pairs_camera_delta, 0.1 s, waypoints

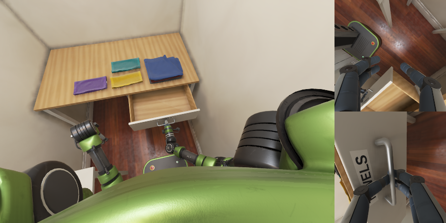R -10 96 981, -16 -36 92, 14 91 38, 0, tips 0 -2 141, 12 3 144, -12 3 145. L -394 152 727, 2 50 87, -74 -58 35, 44, tips 0 31 145, 12 -30 146, -12 -30 147. Base. Head -12 64. Camera 1652, 0 -44 -90

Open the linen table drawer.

R: position x=+4 y=+12 z=-8 rotation rx=-0.8 ry=-0.1 rz=+0.0 thumb thumb_x=+0 thumb_y=+20 thumb_z=-13 index index_x=+0 index_y=-17 index_z=-10 middle middle_x=+0 middle_y=-17 middle_z=-10 | L: position x=-1 y=+1 z=-1 rotation rx=-0.5 ry=+0.0 rz=+0.0 grip=+1 thumb thumb_x=+0 thumb_y=+0 thumb_z=+0 index index_x=+0 index_y=+0 index_z=+0 middle middle_x=+0 middle_y=+0 middle_z=+0 | base forward=-1 left=+0 turn_left=+0.0 | head pan=+0.5 tilt=+0.0
